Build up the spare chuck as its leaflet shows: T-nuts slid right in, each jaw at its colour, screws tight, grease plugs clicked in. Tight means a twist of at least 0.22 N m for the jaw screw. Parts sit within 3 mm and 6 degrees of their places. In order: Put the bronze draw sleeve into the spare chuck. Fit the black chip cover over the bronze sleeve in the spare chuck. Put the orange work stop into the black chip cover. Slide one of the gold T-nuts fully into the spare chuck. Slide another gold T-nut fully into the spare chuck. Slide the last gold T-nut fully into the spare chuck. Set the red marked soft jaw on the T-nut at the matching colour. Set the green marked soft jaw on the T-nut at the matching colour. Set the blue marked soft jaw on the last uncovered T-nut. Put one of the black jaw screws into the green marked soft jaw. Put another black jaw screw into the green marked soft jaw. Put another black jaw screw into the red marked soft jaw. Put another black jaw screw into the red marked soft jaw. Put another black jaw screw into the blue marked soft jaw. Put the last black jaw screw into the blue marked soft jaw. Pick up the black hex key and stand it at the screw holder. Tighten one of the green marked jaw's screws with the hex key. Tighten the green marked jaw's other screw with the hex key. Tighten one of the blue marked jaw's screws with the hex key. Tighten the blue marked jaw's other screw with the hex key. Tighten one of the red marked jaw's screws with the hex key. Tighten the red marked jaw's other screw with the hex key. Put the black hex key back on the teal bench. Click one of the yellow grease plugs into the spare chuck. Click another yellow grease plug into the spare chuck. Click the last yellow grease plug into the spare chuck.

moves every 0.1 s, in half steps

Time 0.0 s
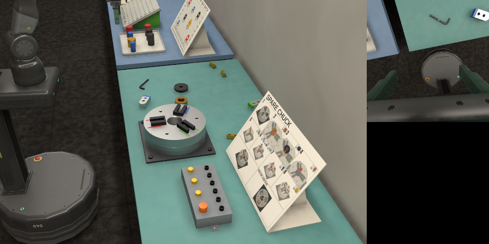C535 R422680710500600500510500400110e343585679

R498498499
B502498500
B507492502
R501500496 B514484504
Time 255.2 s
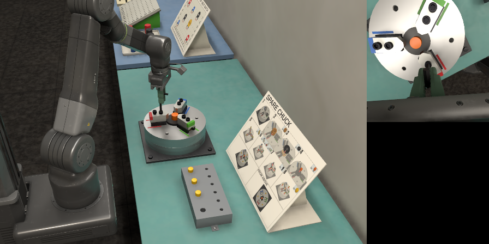C535 R479714583500600500465500406008e437595528

R497498491500612500500
R496498492502602501500
R497498495502564501500
hold
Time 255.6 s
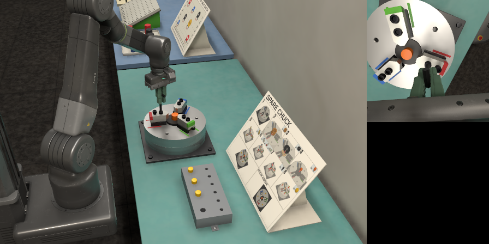C535 R478714582500600499420500441008e436594527

hold
R499498497501502498500
R501498498501492498500
R501496498502480501500
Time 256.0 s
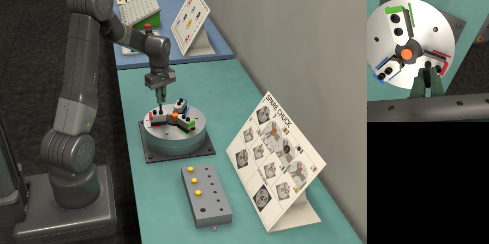C535 R478714582500600500422500437008e436594527

R501496498500484500500
R501494498500494500500
R499486497
R499478497
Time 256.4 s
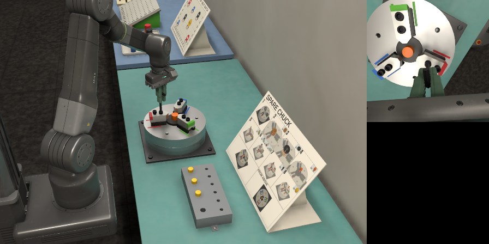C535 R479712582500600500426500433008e436594526

R499472497
R499472497500498500500
R499482497500488500500
R498494499500472500500
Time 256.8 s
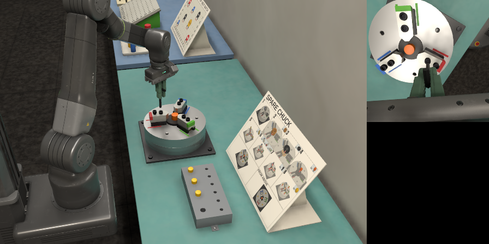C535 R478708582500600500430500428008e435592524

R494498498500448500500
R492496497500424500500
R490494499500408500500
R490494499500400500500
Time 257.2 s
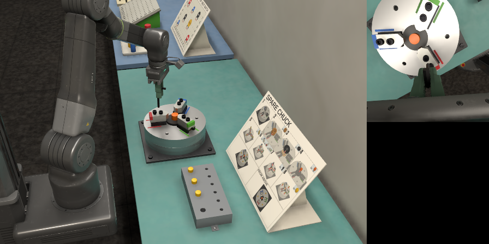C535 R477707583500600500482500402008e434592523

R490496499500396500500
R490496499500396500500
R490496499500396500500
R490496499500396500500
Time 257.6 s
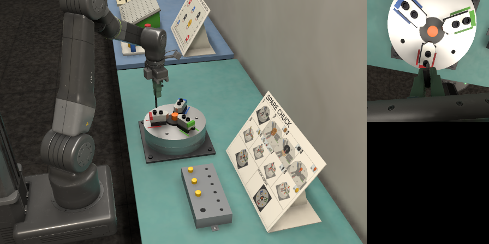C535 R475707583500600500557500418008e433591522

R490496499500396500500
R490494499500396500500
R490494499500396500500
R490496499500396500500
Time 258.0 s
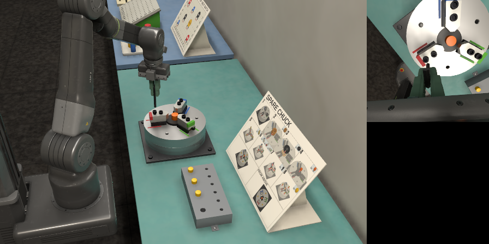C535 R473706583500600500598500481008e432591522

R490496499500394500500
R490494499500394500500
R490494499500396500500
R492496499500398500500
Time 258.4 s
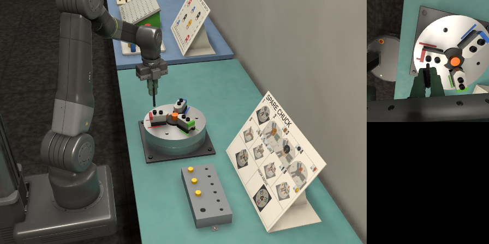C535 R470705583500600500582500557008e431591521

R492496499502404501500
R492496499502414501500
R494496498501436498500
R496498499501460498500
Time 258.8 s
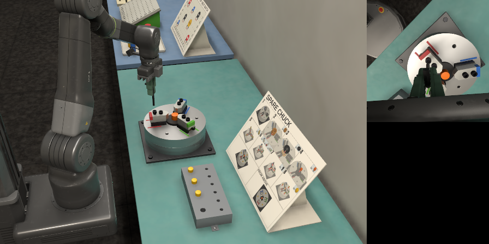C535 R469705583500600500540500592008e430590521

R496498499500480500500
R499498497
hold
hold
R501508498502510501500
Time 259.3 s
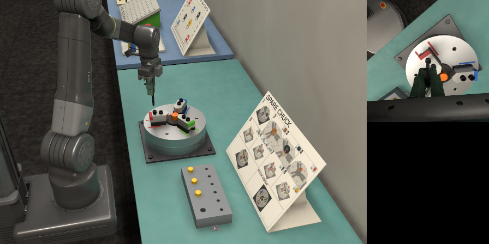C535 R469705583500600500535500594008e430590521

R503516499502520501500
R505524497500528500500
R505528497500532500500
R503522497500522500500
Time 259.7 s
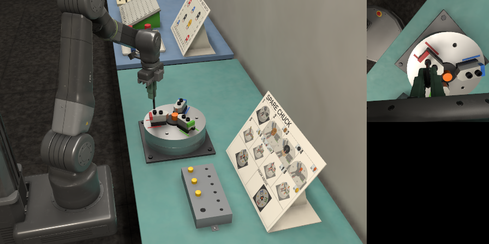C535 R470710584500600501552500585008e431592524

R501514498500510500500
R499508497
R499506497
hold
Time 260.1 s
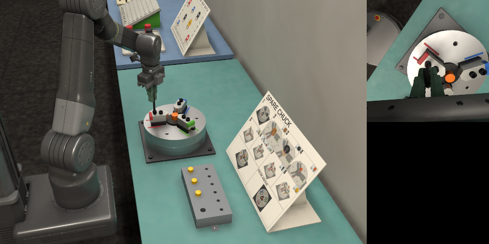C535 R470713584500600501556500583008e432592525

R501500498
hold
hold
R501500498501516498532
R501500498501530498500
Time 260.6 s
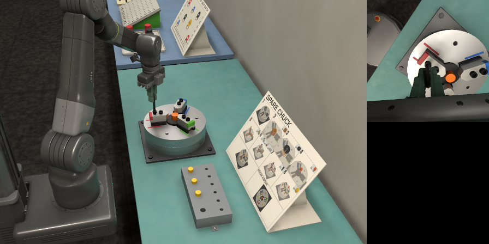C535 R470713584500600501559500580008e432593525

R501500498498536499500
R501500498498536499500
R502498501500536500500
R501498504500536500500
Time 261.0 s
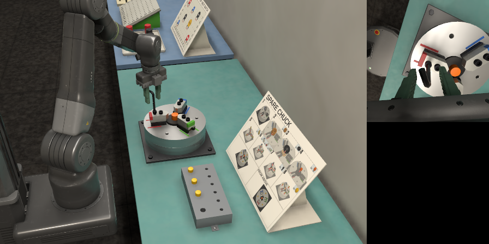C535 R470713584500600500579500562040e432593526

R505500525500526500500
R511500544500514500500
R528500543500510500500
R546498526502510501500
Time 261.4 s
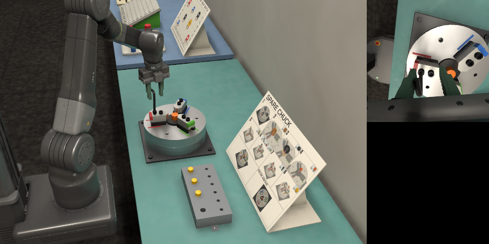C535 R473713591500600500587500549040e434596531

R557498500502510501500
R556498476500508500500
R538500456500508500500
R515500442500510500500
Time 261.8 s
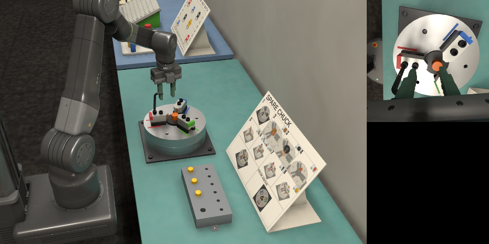C535 R484713588500600500590500543040e439597531

R488498439501510498500
R466498451501508498500
R447498474500508500500
R442500498500510500500
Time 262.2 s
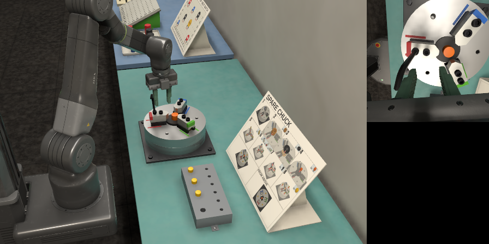C535 R478713578500600500593500537040e436593524

R450500524500510500500
R467498542500510500500
R496498551499508502500
R522500549499508502500
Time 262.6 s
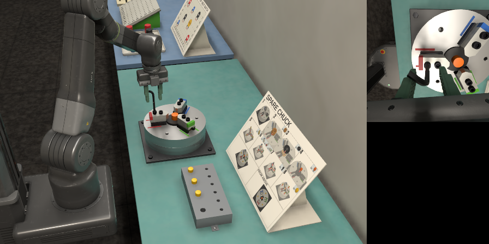C535 R471713586500600500595500530040e433594528

R544500533500510500500
R555500512500510500500
R554498484502510501500
R545500460502510501500
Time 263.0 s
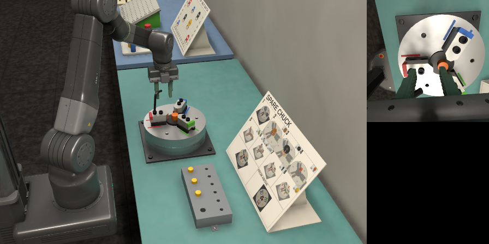C535 R482713590500600500597500523040e438597531

R523498442501508498500
R499498439501508498500
R471498448500510500500
R451500465500510500500
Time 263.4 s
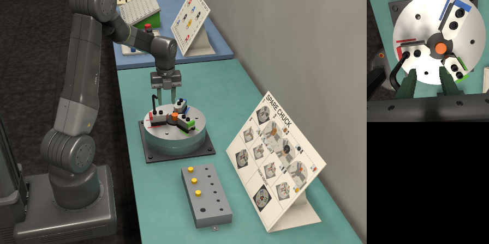C535 R483713578500600501599500516040e438593525

R442500489500508500500
R445500513500508500500
R462498538500510500500
R483500551500510500500
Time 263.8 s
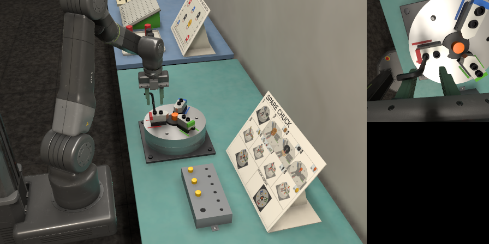C535 R472714581500600500600500509040e433592524

R513500551500510500500
R535500541500510500500
R551498517500510500500
R557498493500508500500
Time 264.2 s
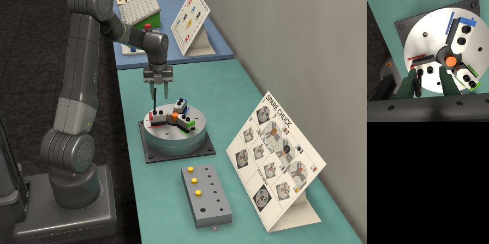C535 R478714589500600500600500501040e436596531

R549498468502508501500
R531500449502510501500
R505500439500510500500
R481500441500510500500
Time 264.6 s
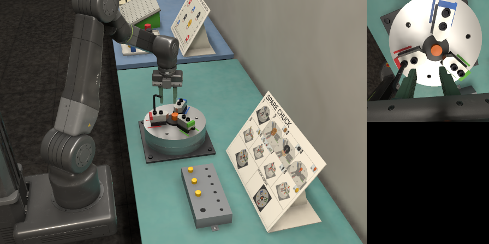C535 R485714580500600500600500495040e439595526

R457498458500510500500
R443498481500508500500
R442498508498508499500
R453500529500510500500
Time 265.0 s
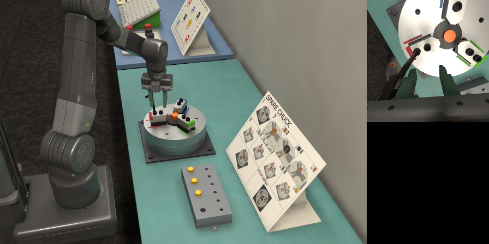C535 R475714576500600500599500488040e434592522

R476500547500510500500
R501500553500508500500
R527500545500508500500
R541498528500510500500
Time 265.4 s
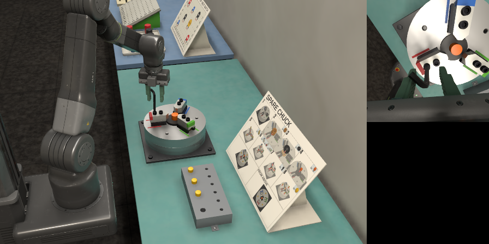C535 R474714587500600500598499481040e434595529

R521498507497506501500
R489498490495502503500
R472500482493500502500
R472500482494500500500
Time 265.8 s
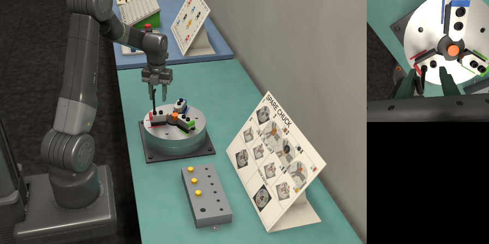C535 R474714586499600496598500478040e435595530

R483500488
R494498494
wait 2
R501498498500500500460
hold
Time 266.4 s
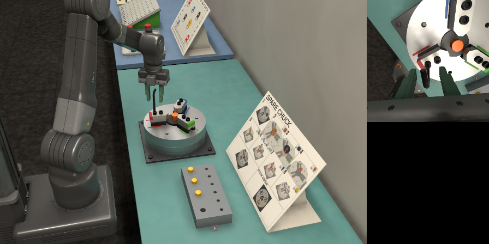C535 R472714585499600495598500478040e434595529

hold
R499500497
hold
hold
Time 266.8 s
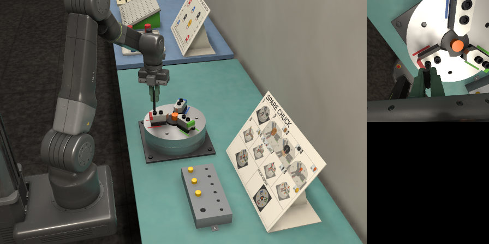C535 R472714585499600495598500478008e434595530

hold
hold
R501498496503522499500
R503498492509562497500
R503498491509590497500
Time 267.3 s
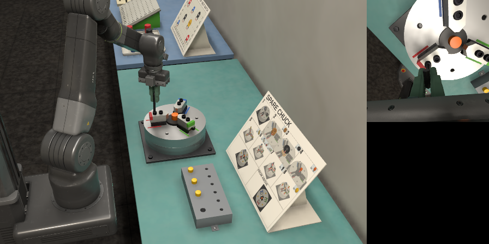C535 R472714584500600498591499458008e434594528

R503498492505600497500
R503498492500600500500
R503498492500600500500
R501498492502602501500
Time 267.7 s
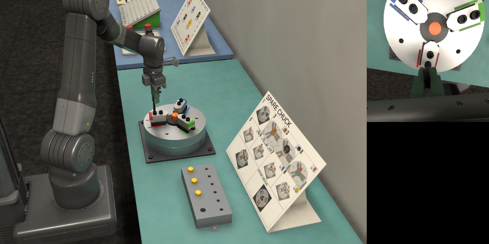C535 R473714583500600500538500407008e434593526

R501498492500602500500
R499498491499600502500
R498498493500600500500
R496498492500602500500
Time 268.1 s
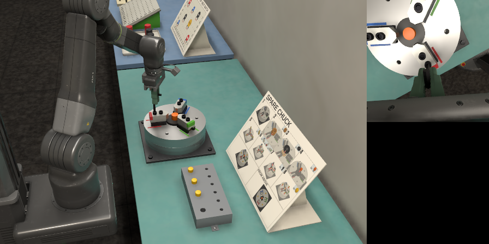C535 R473714582500600500464500407008e434593526

R496498492500602500500
R496498494500580500500
R497498497500540500500
R499498497
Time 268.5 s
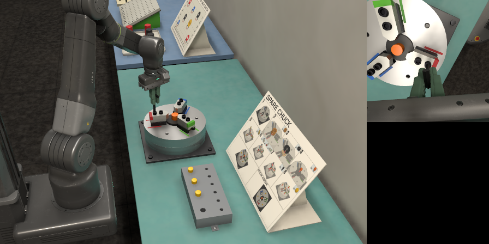C535 R472714581500600499422499438008e433593525

hold
hold
R501498498503492499500
R501498498503482499500
R501496498500484500500
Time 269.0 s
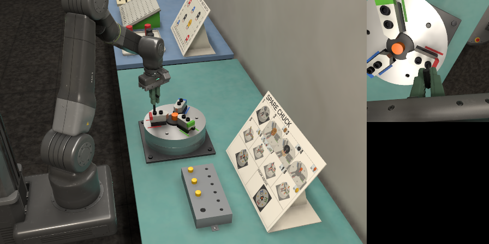C535 R472714581500600500426500433008e433593525

R501494498
R501486498
R499478497
R499472497
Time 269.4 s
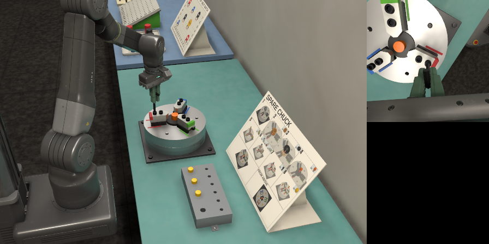C535 R473712581500600500428500431008e433592524

R499470497
R501468496500498500500
R506470494500494500500
R520482479500480500500
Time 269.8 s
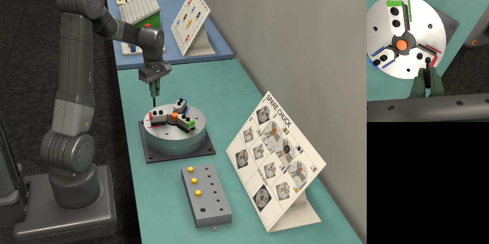C535 R473705581500600500429500429008e432590520

R534498461500464500500
R550516443500446500500
R563528430500432500500
R572536423500424500500
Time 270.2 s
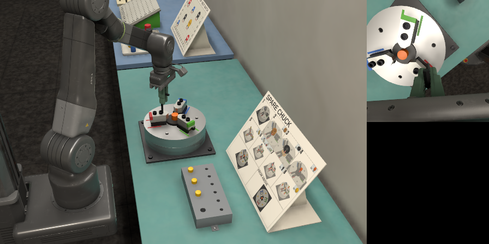C535 R483708570499600500461500408008e436590517

R575538419501420498500
R576538417501418498500
R576536417499418497500
R574538417499418497500
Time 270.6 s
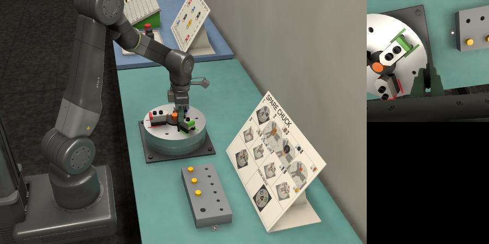C535 R500716552500600500520501402008e446592515

R573538419498418499500
R575538419500418500500
R572538423501422498500
R560538433499434497500
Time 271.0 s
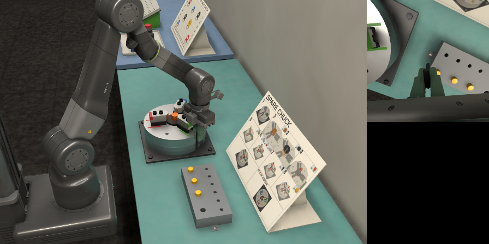C535 R516725535499600501572501431008e460596513

R547538448499448497500
R527536469499468497500
R511530487
R499516497500496500500
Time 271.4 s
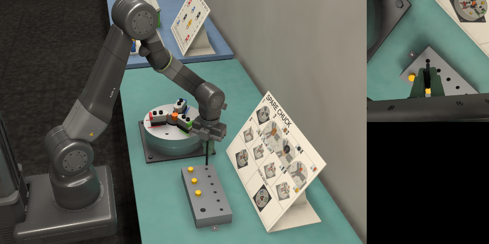C535 R522733528500600500587500451008e468601513

R498504499
hold
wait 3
R497498501
hold
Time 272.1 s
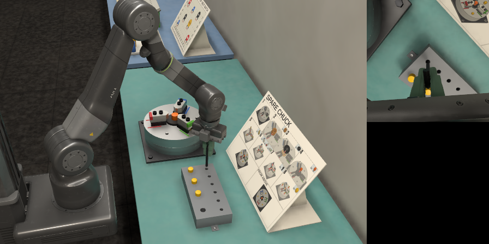C535 R522734528500600500588500452008e469601513

hold
hold
R498508499
R498518499
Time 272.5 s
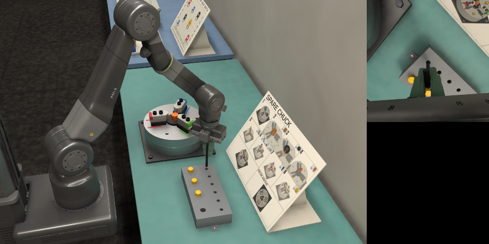C535 R522735528500600500588500452008e469602514

R498522499
R498520499499502497500
R498524499
R498530499500500500500
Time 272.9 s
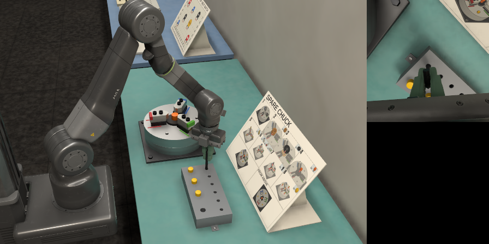C535 R522741528501600499587499451008e472604516

R499534497
R499534497
R498526499
R498516499
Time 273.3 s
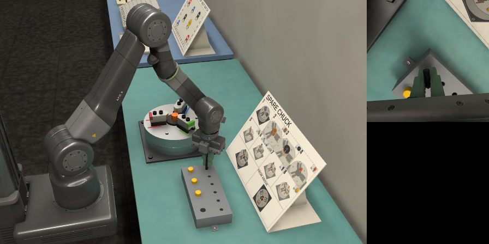C535 R522748528500600500587500451008e476609519

R499508497
hold
hold
R498500499500500500516
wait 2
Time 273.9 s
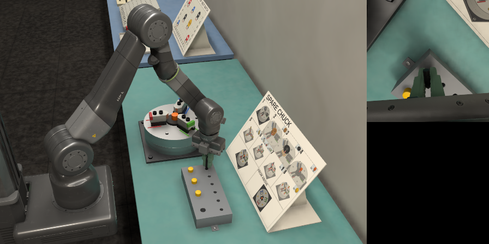C535 R522748528500600500587500451008e477609519

hold
hold
hold
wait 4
R499496497
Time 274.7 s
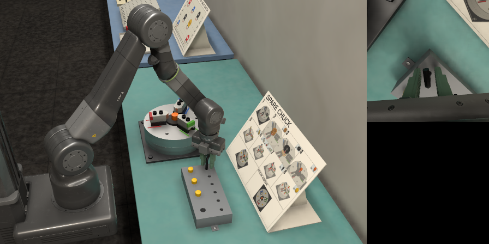C535 R522748528500600500587500451024e477609519

R499484497
R498468499
R498450499
R498440499500498500500
